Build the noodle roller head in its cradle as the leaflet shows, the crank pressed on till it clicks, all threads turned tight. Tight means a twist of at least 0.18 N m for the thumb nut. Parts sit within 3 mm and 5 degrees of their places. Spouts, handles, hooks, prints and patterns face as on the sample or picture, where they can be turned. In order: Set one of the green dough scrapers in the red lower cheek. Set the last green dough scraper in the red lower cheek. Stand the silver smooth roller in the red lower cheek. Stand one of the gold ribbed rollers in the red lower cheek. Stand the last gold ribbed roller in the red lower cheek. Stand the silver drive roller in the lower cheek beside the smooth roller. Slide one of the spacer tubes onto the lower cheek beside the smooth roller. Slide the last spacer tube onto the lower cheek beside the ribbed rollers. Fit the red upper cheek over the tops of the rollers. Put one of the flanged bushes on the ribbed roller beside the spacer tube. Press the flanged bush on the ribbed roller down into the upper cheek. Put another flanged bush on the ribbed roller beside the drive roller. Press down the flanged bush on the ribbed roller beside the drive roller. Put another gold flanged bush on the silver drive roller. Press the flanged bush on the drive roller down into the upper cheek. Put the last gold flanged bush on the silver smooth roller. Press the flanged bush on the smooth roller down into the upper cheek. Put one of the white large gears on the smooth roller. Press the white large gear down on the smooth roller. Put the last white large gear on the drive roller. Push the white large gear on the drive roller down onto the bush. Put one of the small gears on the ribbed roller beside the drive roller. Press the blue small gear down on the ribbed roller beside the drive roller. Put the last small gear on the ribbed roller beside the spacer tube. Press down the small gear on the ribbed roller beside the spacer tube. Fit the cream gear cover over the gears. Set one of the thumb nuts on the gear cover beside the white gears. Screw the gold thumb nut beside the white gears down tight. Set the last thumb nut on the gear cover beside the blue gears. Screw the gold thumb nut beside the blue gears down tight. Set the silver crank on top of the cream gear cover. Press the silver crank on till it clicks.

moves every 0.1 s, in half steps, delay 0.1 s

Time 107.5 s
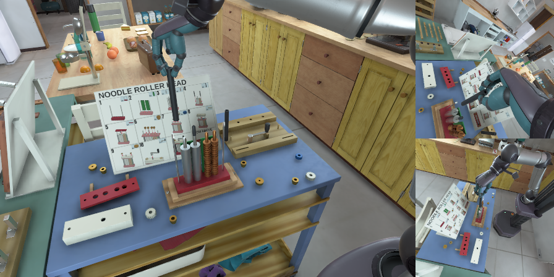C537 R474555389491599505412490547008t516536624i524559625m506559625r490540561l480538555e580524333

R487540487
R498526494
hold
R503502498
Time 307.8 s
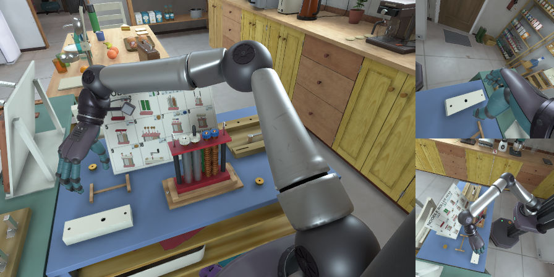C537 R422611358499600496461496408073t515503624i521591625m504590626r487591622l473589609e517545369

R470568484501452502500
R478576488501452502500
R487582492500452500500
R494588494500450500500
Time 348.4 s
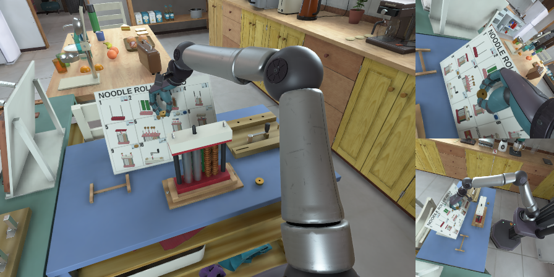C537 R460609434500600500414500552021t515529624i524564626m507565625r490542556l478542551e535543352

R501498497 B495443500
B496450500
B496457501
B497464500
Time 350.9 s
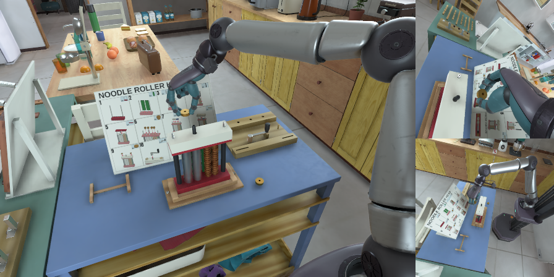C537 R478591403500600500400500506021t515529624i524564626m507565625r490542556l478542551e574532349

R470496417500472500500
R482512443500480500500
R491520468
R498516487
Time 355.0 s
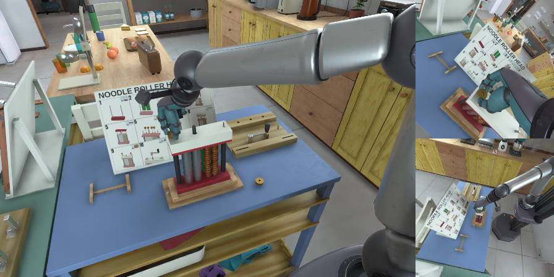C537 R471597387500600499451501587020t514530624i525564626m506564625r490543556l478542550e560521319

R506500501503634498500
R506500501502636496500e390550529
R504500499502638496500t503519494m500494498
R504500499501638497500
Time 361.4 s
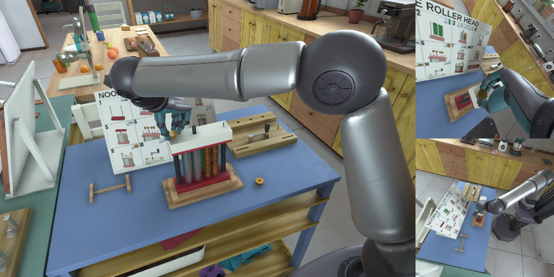C537 R471598388499600500559501580020t516529624i524563625m506564625r490542556l478542551e535531323

R505500497499558496500
Ri499495499m500491497r500501500
hold
hold
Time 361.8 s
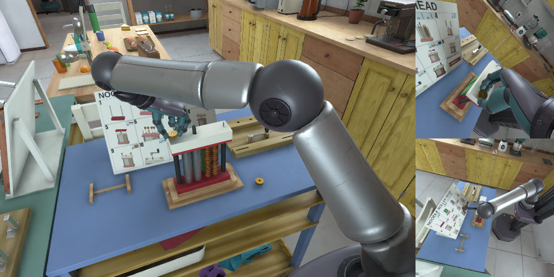C537 R471598388500600501588500547020t515529624i524563625m506564625r490542556l478542551e525540327

R506500498
R503498498500500500500
hold
hold
hold
R503498498500500500500
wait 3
R504500499497492499500t501516496i499496499m499492497
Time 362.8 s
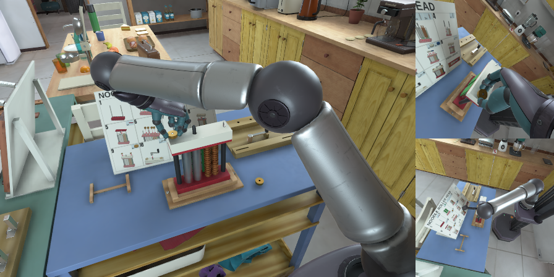C537 R471598388500600501589500546020t515529624i524563625m507565625r490543556l478542551e525540327

R506500498497480499500t500506499i500498500m500497499
R506500498497444499500t500499500i500501500m500501500
R506500498500408500500t500497500i500503500m500503500
R506500498500382500500t499496500i500505500m500505500
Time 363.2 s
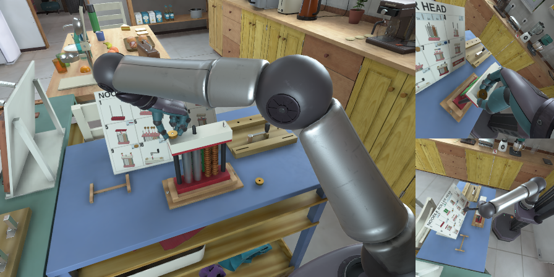C537 R471598388500600500579500561023t515527625i524564625m507565625r490543556l478542551e527538326

R505498497500370500500t499494500i500508500m500507500r500499504l500499501
R502498496500366500500t499495499i500506500l501498505
R501498494500364500500r501497504l500499504
R501498494501368502500t500499500r500499505l501499506
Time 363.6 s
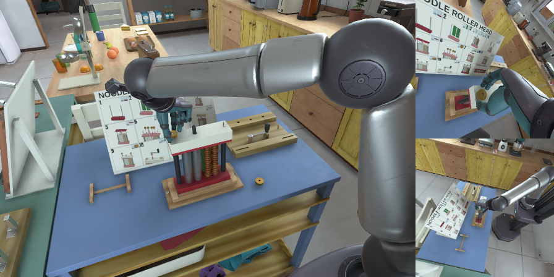C537 R472598388501600499519501598037t515520624i524572625m507572625r490542560l478540554e543526320

R502496496501372502500t500501500r500499505
R503496498502380503500r500501503l501499503
R502496499502386503500r500500502l500500502
R502496499502392503500l500500501
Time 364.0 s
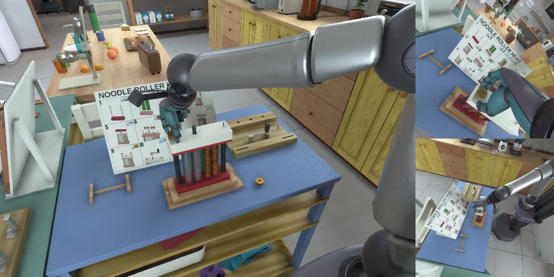C537 R472598387502600499449502586037t515521624i524572625m507573625r490541565l479539559e558521319

R500494500502394503500e554512568
R501496502501392504500
R503494501499386503500
R503492501498376504500
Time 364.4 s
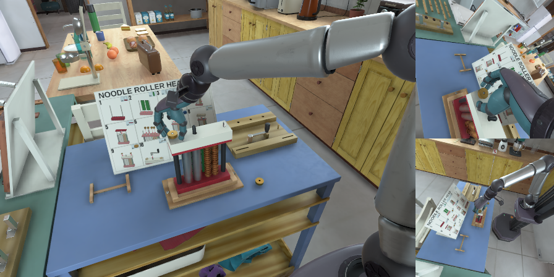C537 R472599387502600500409502541037t515521624i524572625m507573625r490540566l479539559e567522328

R502492499498370504500
R503492501499366506500
R503494501498364504500
R503496501498364504500
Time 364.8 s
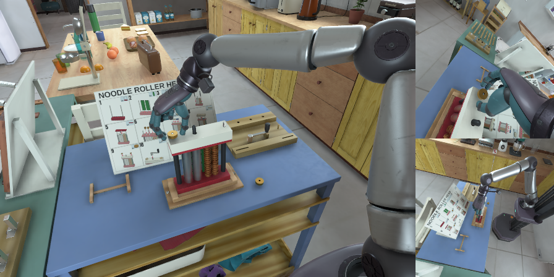C537 R472598387501600501405502470037t515521624i524572625m507573625r490540566l479539559e571533349

R503498501498364501500
R504500499498366501500
R503500498497396499500
R503502498497438499500
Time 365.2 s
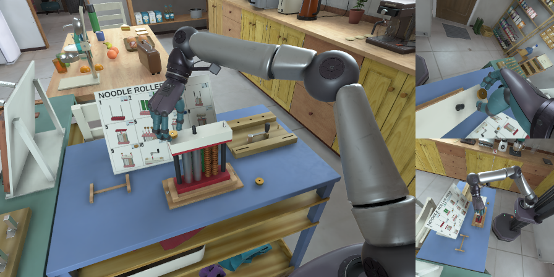C537 R472598388500600501452501412037t515521624i524572625m507573625r490540566l479539559e558550365

hold
hold
hold
R502500499500498500500
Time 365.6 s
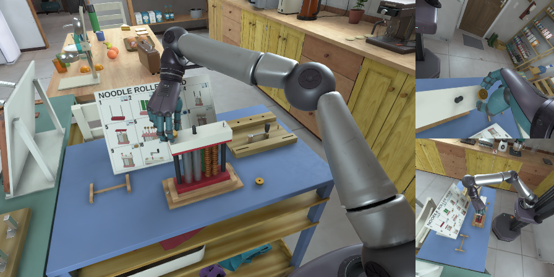C537 R472598388500600500469500405037t515521624i524572625m507573625r490540566l479539559e550556367

hold
R503498498
R503498498500502500500t500507500i500492500m500491500
R502496499500508500500t500511500i500489500m500489500
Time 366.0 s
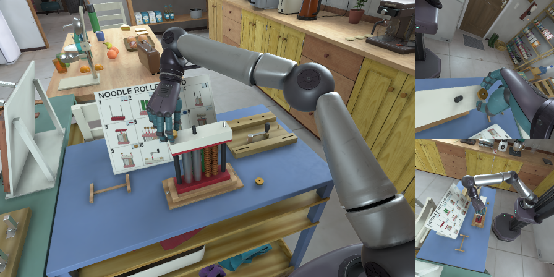C537 R472598388500600500470500405036t515521624i524572625m507573625r490540566l479539559e549557367

R500498500500526500500t500502500i500499500m500499499
R502498499500562500500t501507498i499498499m499497498r500500499l500500499
R504498499500598500500t502514496i499494498m499494497r500500497l501500497
R505496497500622500500t502519494i499490497m500490497
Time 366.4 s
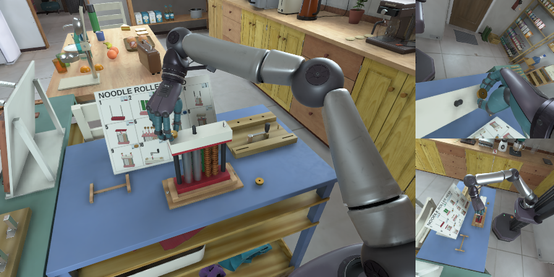C537 R471598388501600500451500413023t515528623i523566625m506565624r490540565l479539559e553554366

R505496497501632502500t502517495r500500497l501501497
R502496496501634502500r500500497
R503498498501634502500t503517495l500500498
R503498498501634502500r500500497l500500498
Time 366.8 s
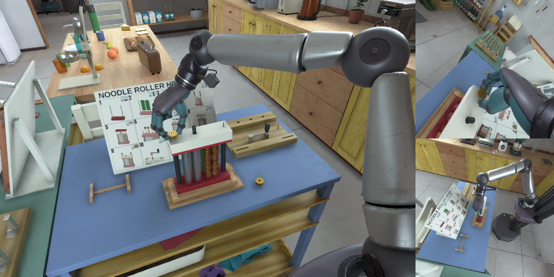C537 R472598388501600500405501469020t514529623i524565625m507564624r490540561l479540555e569538355

R503498498501632502500l500500498
R503498498501626502500r500501497l500501498
R503498498501618502500
R502498496503610501500
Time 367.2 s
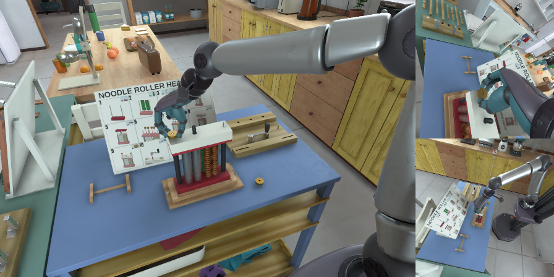C537 R472598388501600499409502541020t515529623i524565625m507564624r490541558l479541553e568524333

R501496497503606501500r500501499l500501499
R502496499503606501500
R502496499503612501500
R502498499503620501500r499501499l500500499
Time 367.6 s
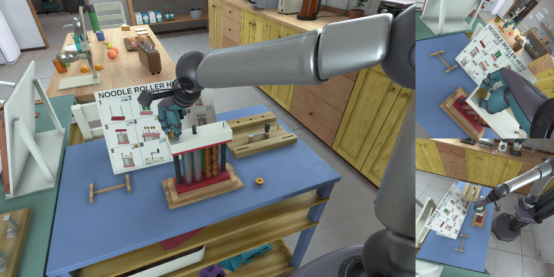C537 R472598387500600498449502586020t515529624i524565625m507564624r490542557l478542551e560521320

R502496499503628498500
R500496500503634498500e399540518
R501498502503636498500
R503498501503636498500
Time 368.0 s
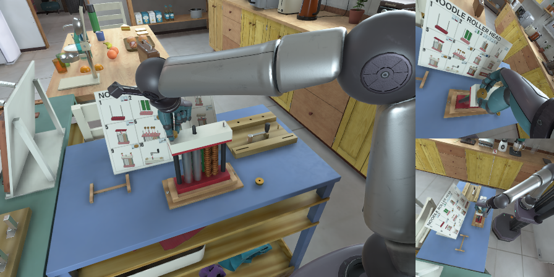C537 R472598387500600499519501598020t515529624i524565625m507563624r490542556l478542551e548524318

R503498501502636496500
R503498498501628497500
R503498498501592497500
hold
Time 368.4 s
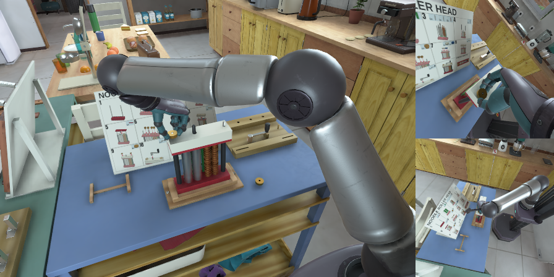C537 R471598387499600500581501559020t515529624i524564625m507563624r490542556l478542551e529535324

R506496498501520497500
hold
hold
hold
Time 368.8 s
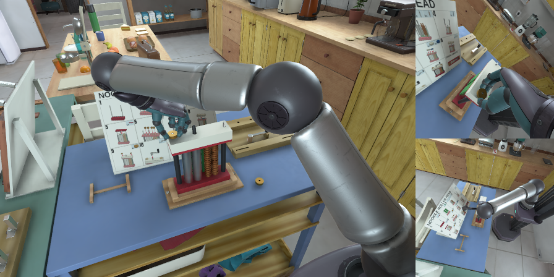C537 R472598387500600500588500547020t515529624i524564624m507563624r490542556l478542551e524540327

hold
R503498498500500500500
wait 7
R504498499500494500500t502513497i499495499m499496499
R504496502500480500500t501504499i500499500m500499500
R504496502500446500500t500499500i500501500m500501500
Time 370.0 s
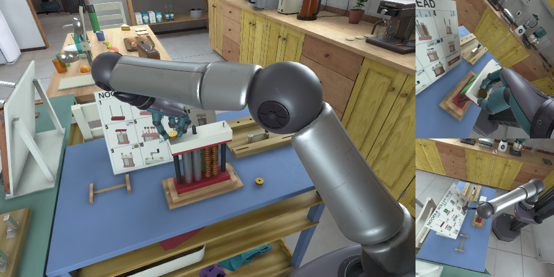C537 R472598387500600500588500548021t515528624i524565625m506563624r490542556l478542551e524540327

R506498501500408500500t500497500i500503500m501503500
R504498499501382502500t500496500i500506500m500507500
R505498497501370502500t500495500m500508500r500498503l500499501
R502496496503366501500t500495500i500504500r500498506l501498505
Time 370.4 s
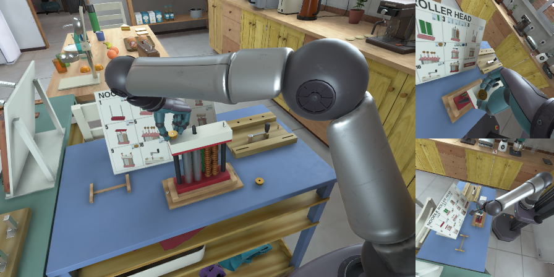C537 R472598388500600499554501584030t515524624i524569625m507568624r490542556l478542551e534532322

R502496496503364501500t500498500
R502496496503368501500m500501501l501498504
R502496496501372502500r500500502l500499504
R502496496501380502500r500500502l500500504
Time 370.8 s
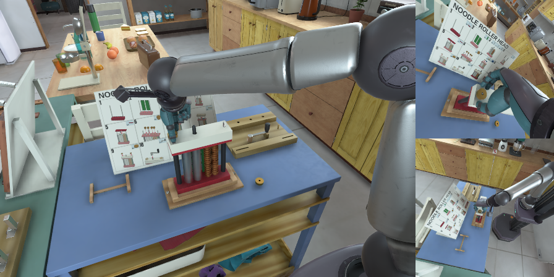C537 R472598388501600499481501598037t515521624i524572625m507573625r490540562l479539556e552523318

R502496499501388502500r500500502
R502496499501394502500i500501501r500500502
R501496502501394502500r500500502
R501496502501392504500e550522587
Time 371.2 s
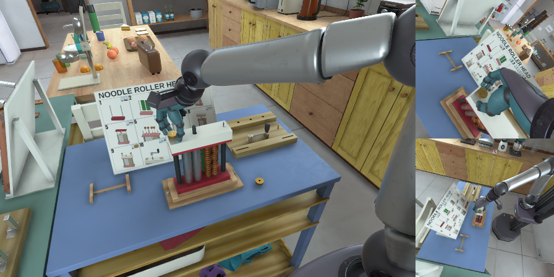C537 R472599387502600499426502567037t515521624i524573625m507573625r490540565l478539560e562521321

R501494502501386504500
R503492501498378504500
R502492499498370504500
R502494499498366504500
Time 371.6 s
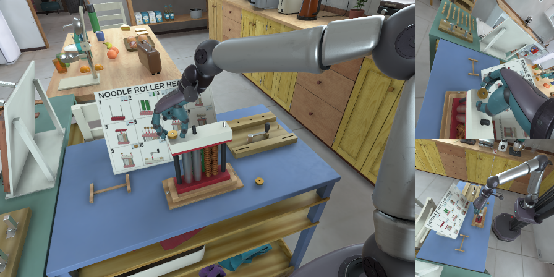C537 R472598387502600501400502508037t515521624i524573626m507573625r490540566l478539560e569526336

R503494501498364504500
R504496499497364502500
R504498499497364502500
R504500499497366499500
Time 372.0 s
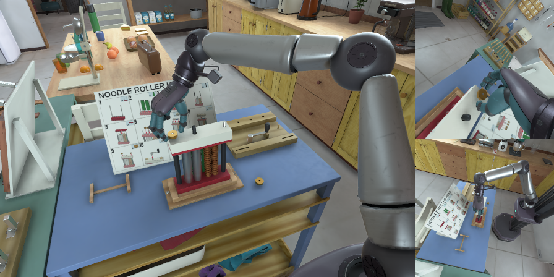C537 R472598387500600501423501436037t515521624i524573626m507573625r490540566l478539560e566540358

R504500499497396499500
R503500498497436499500
R506500498
hold
